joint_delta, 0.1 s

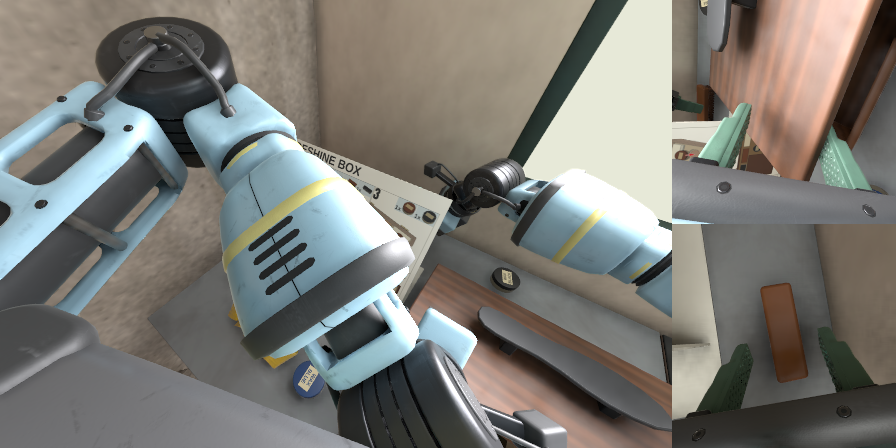R joints 106 22 -87 71 -98 57 -26, 662 -52 70, 30 39 -87, 93 -30 19, 61. L joints 133 0 -102 133 -119 84 27, 333 -62 152, 53 -22 -82, -76 29 -58, 59. Torso joints 404. Base. Head 17 46. Camera 192 24 510, 66 20 -72, 29 -96 0

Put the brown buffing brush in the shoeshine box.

R499503500504499499502500 L500499503495502499498499 B500500500
